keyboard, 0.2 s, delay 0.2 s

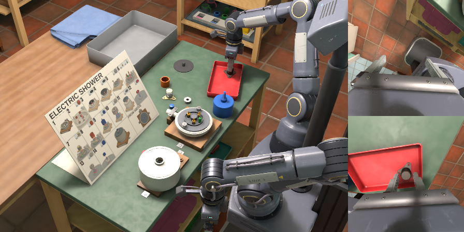R 247 1225 1538, 0 100 0, 26 0 97, 40. L 104 1164 721, 0 100 0, 14 0 99, 110. Base. Camera 1277, 0 71 71, 100 0 0

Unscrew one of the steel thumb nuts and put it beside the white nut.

R> a16 r34 s30 e10 x11
